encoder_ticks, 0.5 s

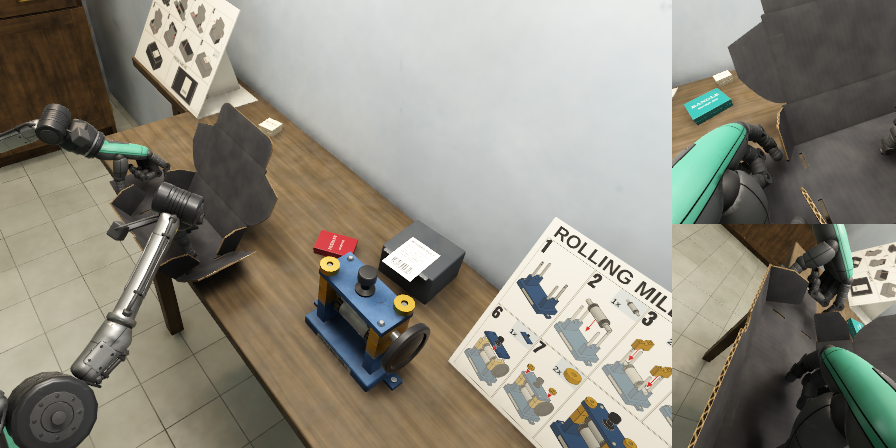R joints 66 21 -41 80 67 -78 -44, 611 -43 836, 15 -3 -99, 20 98 0, 54, tips 13 -1 125, 14 93 125, 6 44 73, -10 41 64, -21 39 58. L joints 47 37 -30 104 43 -66 46, 615 131 846, 9 -43 -90, -100 -4 -8, 42, tips 15 -8 118, 15 -86 119, 6 -44 75, -10 -40 66, -21 -39 59. Torso joints 170. Base. Camera 377 -727 1559, 49 53 -69, 78 -62 7
2798,2284,1584,2956,2806,1155,1545,54,13,-1,125,14,93,125,6,44,73,-10,41,64,-21,39,58,2587,2469,1701,3228,2535,1300,2566,42,15,-8,118,15,-86,119,6,-44,75,-10,-40,66,-21,-39,59,170,0,0,2048

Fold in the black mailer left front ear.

2789,2282,1580,2936,2806,1165,1530,54,15,0,124,15,93,125,6,44,72,-10,41,64,-21,39,58,2595,2461,1697,3210,2536,1304,2558,49,15,0,120,15,-95,119,6,-45,80,-10,-39,69,-21,-39,60,169,0,0,2048
